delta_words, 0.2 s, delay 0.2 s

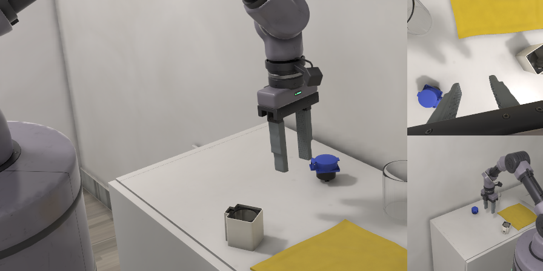R 126 579 1100, 6 99 -8, -74 -1 -67, 54. Camera 1420, -3 43 90, 100 7 0

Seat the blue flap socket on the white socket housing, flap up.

R right 70 down 7 away 78 tipnear 1 ccw 33 tipright 4 open 10
